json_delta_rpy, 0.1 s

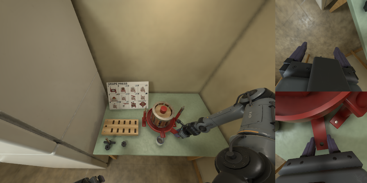R 194 -505 758, 28 3 -96, 12 -99 0, 40. L 352 160 852, 0 0 -100, 0 -100 0, 94. Base. Head -42 47. Camera 220 -53 1610, 51 -46 -73, -67 -74 0

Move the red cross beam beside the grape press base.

{"right": {"position": {"x": -19.1, "y": -2.5, "z": 0.0}, "grip": 0.00}}
